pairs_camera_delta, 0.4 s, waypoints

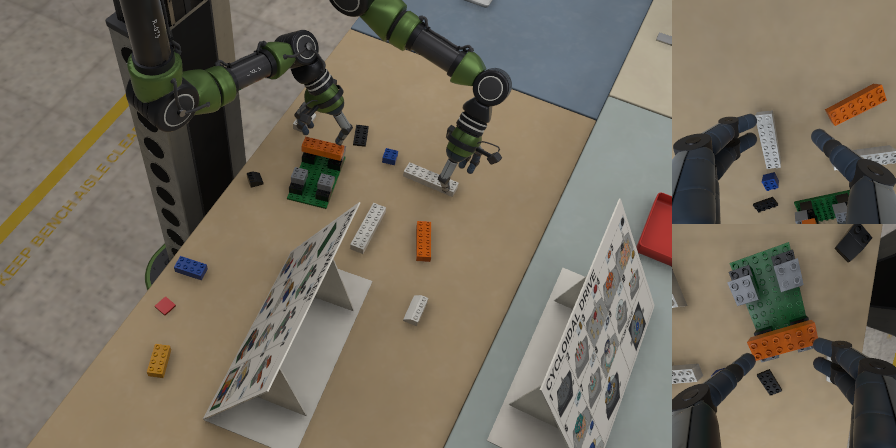R -29 -208 1900, -3 57 82, -88 -40 24, 63, tips 0 -40 145, 12 40 146, -12 40 146. L 266 -106 1832, -2 57 82, -65 62 -44, 59, tips 0 39 146, 12 -38 147, -12 -37 147. Base. Camera 1536, 2 -58 -82

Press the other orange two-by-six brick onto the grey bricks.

R: position x=-39 y=+76 z=-64 rotation rx=+1.9 ry=+12.7 rz=+27.4 grip=+1 thumb thumb_x=+0 thumb_y=+0 thumb_z=+0 | L: position x=-49 y=+73 z=-30 rotation rx=+1.9 ry=-14.1 rz=-19.6 grip=+57 thumb thumb_x=+0 thumb_y=+29 thumb_z=+0 index index_x=+0 index_y=-29 index_z=+0 middle middle_x=+0 middle_y=-29 middle_z=+0 | base forward=+0 left=+0 turn_left=+0.0
